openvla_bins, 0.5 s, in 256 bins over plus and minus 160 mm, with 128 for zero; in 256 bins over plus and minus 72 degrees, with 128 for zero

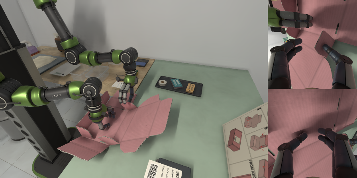R -124 162 731, 29 47 83, 30 -87 38, 28, tips 0 -22 145, 12 23 146, -12 23 147. L -40 66 746, -19 97 -13, 37 19 91, 56, tips 0 37 146, 12 -36 146, -12 -36 146. Base. Camera 588, -4 -80 -59

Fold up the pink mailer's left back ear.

128 128 128 128 128 128 93 128 127 128 128 128 128 128 128 128 128 155 115 134 125 126 108 128 128 128 128 128 128 128 128 128 128 128 128
